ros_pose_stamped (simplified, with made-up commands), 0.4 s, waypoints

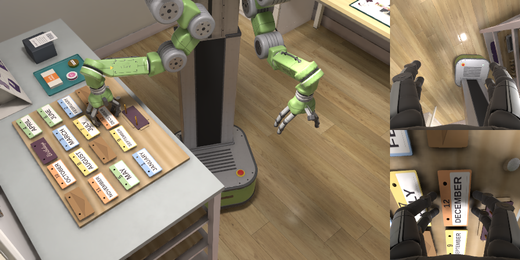R 132 -484 33, 0 0 -100, -43 90 0, 68, tips 18 -42 147, 18 42 147, -18 42 147, -18 -42 147. L 394 235 98, 0 0 -100, 0 -100 0, 126, tips 18 74 147, 18 -74 147, -18 -74 147, -18 74 147. Base. Camera 1338 -324 1285, -64 11 -76, 20 98 -2
right_pose: {position: {x: 0.1318, y: -0.4841, z: 0.0334}, orientation: {x: 0.221, y: -0.975, z: 0.000, w: 0.000}}
right_gripper: {position: 0.0679}
right_thumb: {thumb_x: 0.0184, thumb_y: -0.0419, thumb_z: 0.1467}
right_index: {index_x: 0.0184, index_y: 0.0419, index_z: 0.1470}
right_middle: {middle_x: -0.0184, middle_y: 0.0419, middle_z: 0.1470}
right_ring: {ring_x: -0.0184, ring_y: -0.0422, ring_z: 0.1468}
left_pose: {position: {x: 0.3943, y: 0.2349, z: 0.0985}, orientation: {x: -1.000, y: 0.000, z: 0.000, w: 0.001}}
left_gripper: {position: 0.1261}
left_thumb: {thumb_x: 0.0184, thumb_y: 0.0740, thumb_z: 0.1466}
left_index: {index_x: 0.0184, index_y: -0.0741, index_z: 0.1465}
left_middle: {middle_x: -0.0184, middle_y: -0.0741, middle_z: 0.1465}
left_ring: {ring_x: -0.0184, ring_y: 0.0741, ring_z: 0.1465}
base: {forward: 0.0000, left: 0.0000, turn_left: 0.000}

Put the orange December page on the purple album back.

right_pose: {position: {x: 0.1309, y: -0.4828, z: 0.0342}, orientation: {x: 0.220, y: -0.975, z: 0.000, w: 0.000}}
right_gripper: {position: 0.0686}
right_index: {index_x: 0.0184, index_y: 0.0422, index_z: 0.1470}
right_middle: {middle_x: -0.0184, middle_y: 0.0423, middle_z: 0.1470}
right_ring: {ring_x: -0.0184, ring_y: -0.0422, ring_z: 0.1470}
left_pose: {position: {x: 0.3942, y: 0.2351, z: 0.0984}, orientation: {x: -1.000, y: 0.000, z: 0.000, w: 0.000}}
base: {forward: 0.0001, left: 0.0001, turn_left: 0.000}
